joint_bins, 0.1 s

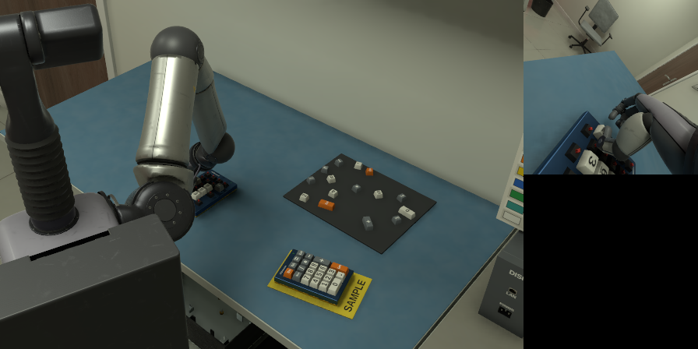R joints 137 23 -33 117 -75 46 25, 424 -328 830, 13 5 -99, 93 33 14, 6, tips 14 26 88, 15 54 91, 6 36 63, -8 34 56. Torso joints 723. Base. Camera -682 65 1787, 68 -38 -62, -48 -88 1

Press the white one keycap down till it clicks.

128 128 128 128 129 128 127 25 128 128 128 128 128 128 128 128 128 128 128 128 128 128 128 128
